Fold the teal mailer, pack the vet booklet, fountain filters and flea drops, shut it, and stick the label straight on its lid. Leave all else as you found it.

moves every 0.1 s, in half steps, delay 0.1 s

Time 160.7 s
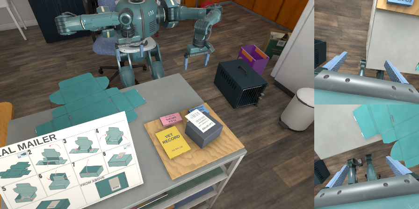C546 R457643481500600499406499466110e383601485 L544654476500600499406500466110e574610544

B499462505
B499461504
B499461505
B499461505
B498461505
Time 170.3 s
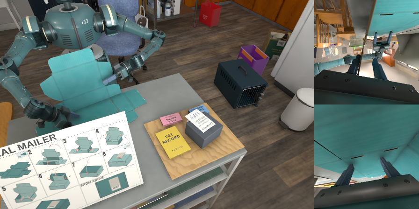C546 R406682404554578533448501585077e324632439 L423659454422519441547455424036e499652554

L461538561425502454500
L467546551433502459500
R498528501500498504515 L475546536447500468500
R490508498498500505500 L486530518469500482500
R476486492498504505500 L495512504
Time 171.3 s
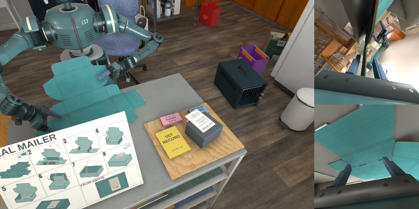C546 R379678394554583517468501595092e301627442 L416670466427509433523410463035e495664568

R439522479500516504500 L503498496505500502500
R472534489 L515478477526500516500
R492538497 L528458457551500531500e527440451
R500528500501500502500 L536454445567498541500
L540462436573498545503
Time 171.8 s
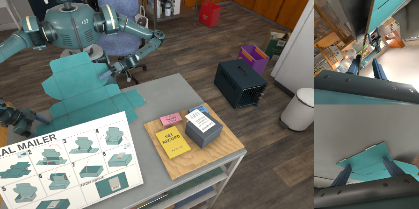C546 R371682391554583513476501597092e297629443 L421662459424516437540434436036e499654559

R498528501 L543474428574500547500
L547484424570500544507
L547500424559498536500
L546512425550498529510
L545526427537498522500
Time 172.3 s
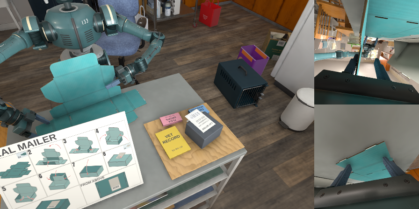C546 R371682390555583513476501597092e297629443 L434659437416521450552504415056e496650540

L542536431526498516510e469520441
L537544440518498509500e466528448
L532546447514498506506e465528455
L525544459509498505500e469522464
L518540469
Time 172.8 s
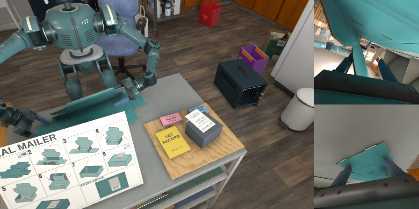C546 R371682390555583513476501597092e297629443 L442669424414519453551521416072e487657526

L512532479502498499500
L507524488501498497489
L495500504
L485478523497496493478
L472460543490496489500
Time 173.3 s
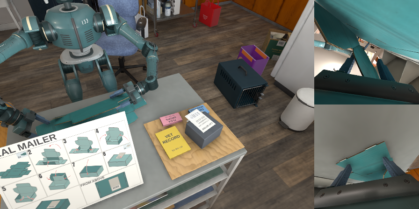C546 R371682390555583513476501597092e296629443 L442668426414520452551520417053e488657527

L463452556486498489477
L459462562484500490500
L463474560484502490478
L468484549489502492500e521486543
L475492536494500496500
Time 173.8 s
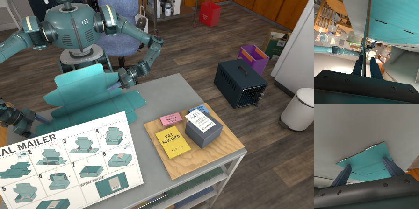C546 R371682390555583513476501597092e297629443 L431659443417521449553504415015e496654542

L483498524
L488500517500502500484
L493500508
L498502501
L499502498501500502500
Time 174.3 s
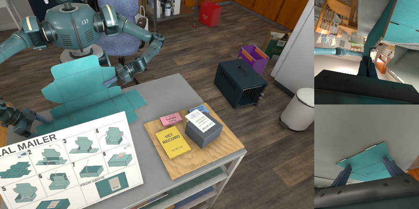C546 R371682390555583513476501597092e296629443 L429658446417521449553503415002e497653546

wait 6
L499504494
hold
hold
hold
R497488504498498510460
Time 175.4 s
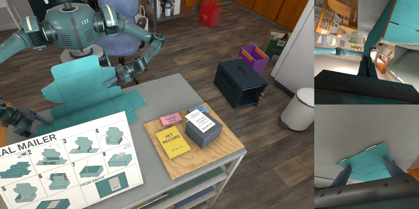C546 R371682390555583513476501597092e297629443 L429658446416521449553503415002e497653545

R495446504496500520460
R493400508492504535463e515422499
R486384513491510551500
R486398513497534548500
R488420512502562537500
